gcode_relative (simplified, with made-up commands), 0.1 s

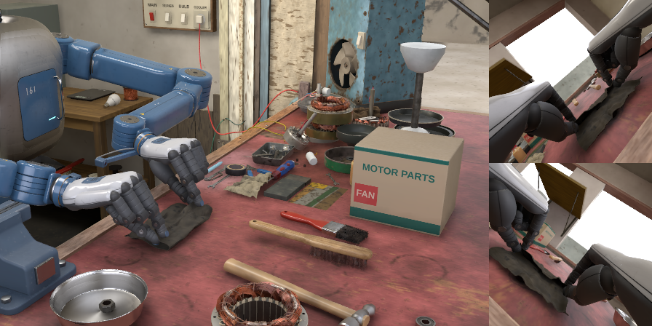R 726 -424 911, 68 3 -73, 72 7 69, 0, tips 19 56 177, 24 74 179, 9 64 89, -14 61 79, -31 59 72. L 745 -255 916, 63 -21 -75, -64 40 -66, 0, tips 21 -57 177, 23 -75 179, 9 -64 89, -15 -61 79, -31 -60 72. Camera 1200 -1400 1452, -27 90 -34, 96 28 0

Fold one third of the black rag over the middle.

T1 G91 G1 X1.0 Y0.3 Z1.0
T1 M100 (thumb) 0.1 -1.5 0.6
T1 M100 (index) -0.1 0.9 1.0
T1 M100 (middle) 0.0 0.0 1.1
T2 G91 G1 X0.0 Y0.2 Z0.9 A0.0 B0.0 C0.0 S0.1
T2 M100 (thumb) 0.8 1.2 0.8
T2 M100 (middle) 0.0 0.0 1.1
